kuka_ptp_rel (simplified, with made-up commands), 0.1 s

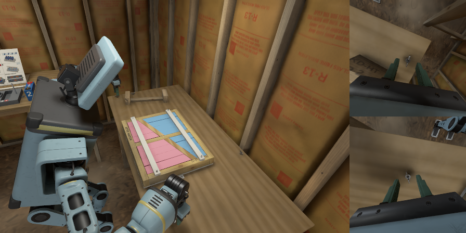R joints 103 86 -81 118 87 -86 9, 391 -450 36, 0 0 -100, -38 93 0, 44. L joints 101 96 -81 87 92 -84 0, 360 659 37, 0 0 -100, -15 99 0, 44. Torso joints 402. Base. Camera 203 -805 843, 35 73 -59, 91 -40 4

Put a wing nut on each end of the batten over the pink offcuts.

R: PTP_REL {A1 -0.89, A2 -0.11, A3 -0.48, A4 -0.22, A5 -0.70, A6 1.20, A7 0.15}
L: PTP_REL {A1 -0.72, A2 -0.19, A3 -0.61, A4 -0.13, A5 0.10, A6 1.37, A7 -0.12}
